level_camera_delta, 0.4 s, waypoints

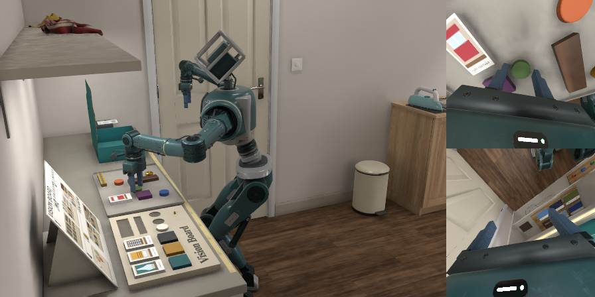R -209 563 2418, 0 100 0, -7 0 -100, 110. L -372 740 1676, 1 100 1, 32 -1 95, 50. Base. Camera 767, -1 33 95, 100 2 0

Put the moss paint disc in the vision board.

R500500500 L500504500499499500500 B500499500
